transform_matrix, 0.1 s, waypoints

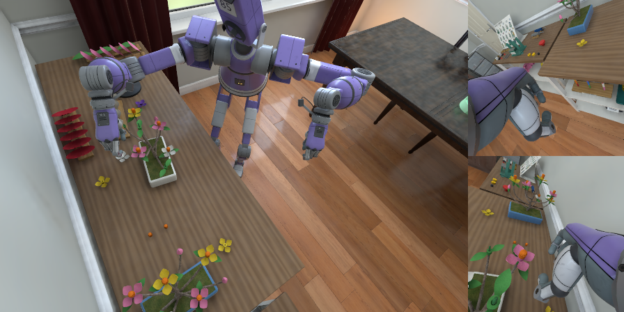R 631 -301 255, 1 11 -99, 95 31 4, 26, tips 17 19 107, 17 76 107, 7 43 74, -10 40 66. L 441 324 192, 0 0 -100, -100 -4 0, 9, tips 17 -30 106, 18 -64 107, 7 -43 74, -10 -41 66. Base. Camera 1024 77 923, -56 -2 -83, -19 98 11
right matrix: -0.312 0.950 0.008 0.631 0.944 0.309 0.113 -0.301 0.105 0.043 -0.994 0.255; gripper: 0.026; thumb: 0.017 0.019 0.107; index: 0.017 0.076 0.107; middle: 0.007 0.043 0.074; ring: -0.010 0.040 0.066
left matrix: 0.045 -0.999 0.001 0.441 -0.999 -0.045 0.002 0.324 -0.002 -0.002 -1.000 0.192; gripper: 0.009; thumb: 0.017 -0.030 0.106; index: 0.018 -0.064 0.107; middle: 0.007 -0.043 0.074; ring: -0.010 -0.041 0.066
base: 0.000 0.000 0.000

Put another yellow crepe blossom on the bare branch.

right matrix: -0.288 0.958 0.008 0.634 0.951 0.285 0.118 -0.322 0.111 0.042 -0.993 0.239; thumb: 0.016 0.019 0.106; index: 0.016 0.075 0.108
left matrix: 0.041 -0.999 -0.004 0.441 -0.999 -0.041 0.001 0.324 -0.001 0.004 -1.000 0.193; thumb: 0.017 -0.029 0.107; index: 0.017 -0.065 0.108; middle: 0.007 -0.043 0.073
base: 0.000 0.000 0.001
